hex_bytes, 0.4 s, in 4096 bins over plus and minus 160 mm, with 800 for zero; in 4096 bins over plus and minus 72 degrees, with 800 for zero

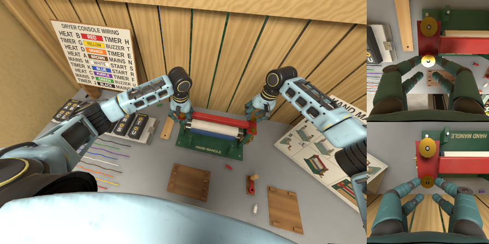R 332 530 382, 0 100 0, -97 0 23, 23, tips 19 -20 131, 19 19 130, -19 17 130, -19 -16 130. L -11 530 371, 0 100 0, 97 0 -23, 23, tips 18 20 130, 19 -19 130, -19 -17 130, -19 17 130. Base. Camera 1549, 0 84 55, 100 0 0

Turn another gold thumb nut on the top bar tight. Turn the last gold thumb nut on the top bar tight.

81D7928097FE7FAB43F1F80083E7D480077C7CA8007897CF8008887C381778880B7FA7FCB3CF2E7FF7777D58008B17C38008BC7C98007457CA800800800
